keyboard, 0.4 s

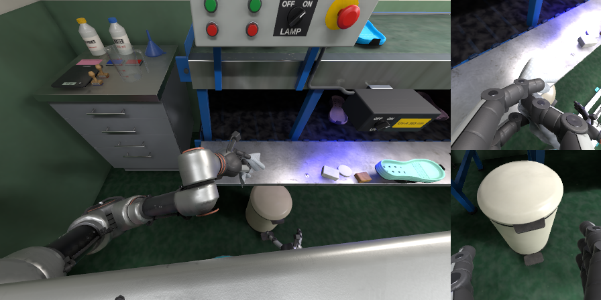R 285 896 163, 1 65 76, 100 2 -4, 126, tips 0 -75 145, 23 74 147, 0 74 147, -23 74 147. L 59 476 316, 53 68 51, 73 -5 -68, 0, tips 0 3 142, 23 12 140, 0 -12 149, -23 7 141. Base. Head -6 53. Camera 1336, 0 79 61, 100 0 0

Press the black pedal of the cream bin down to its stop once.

R> d8 f21 w13 l2 L> d48 f20 s64 e13 l3
